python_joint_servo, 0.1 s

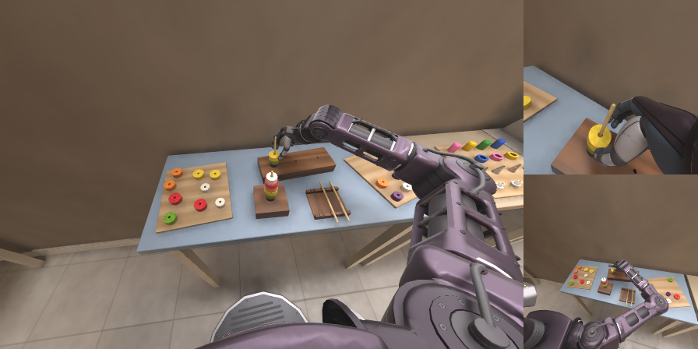R joints 69 57 -67 107 65 -59 57, 544 -160 959, 0 38 -93, 100 1 0, 40, tips 13 13 105, 20 66 105, 6 66 105, -8 34 54, -18 33 49. Torso joints 633. Base. Camera 127 -18 1350, 64 -13 -76, -20 -98 0
arm.servo_j([1.201, 1.001, -1.163, 1.875, 1.137, -1.023, 0.995])
arm.gripper.move(0.040)
arm.move_thumb(0.013, 0.013, 0.105)
arm.move_index(0.020, 0.066, 0.105)
arm.move_middle(0.006, 0.066, 0.105)
arm.move_ring(-0.008, 0.034, 0.054)
arm.move_little(-0.018, 0.033, 0.049)
torso.move(0.633)
base.move(0.000, 0.000, 0.000)

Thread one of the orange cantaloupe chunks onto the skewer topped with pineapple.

arm.servo_j([1.220, 1.133, -1.173, 1.908, 1.230, -0.984, 0.929])
arm.gripper.move(0.039)
arm.move_thumb(0.013, 0.014, 0.105)
arm.move_index(0.020, 0.065, 0.105)
arm.move_middle(0.006, 0.065, 0.105)
arm.move_ring(-0.008, 0.034, 0.055)
arm.move_little(-0.018, 0.033, 0.050)
